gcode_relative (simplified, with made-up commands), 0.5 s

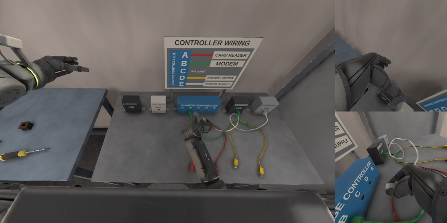R 490 -207 58, 81 -5 -59, -16 -98 -13, 3, tips 8 30 104, 13 52 107, 6 38 52, -8 36 47, -18 35 43. L 468 295 431, 62 -64 -45, -67 -73 11, 81, tips 13 10 103, 18 -89 104, 3 -89 105, -11 -90 102, -24 -88 86. Base. Camera 124 3 664, 57 1 -82, 2 -100 0

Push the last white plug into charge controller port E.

T1 G91 G1 X42.4 Y-54.4 Z-9.1 A0.1 B0.1 C-0.5 S0.0
T2 G91 G1 X-0.1 Y-0.4 Z0.1
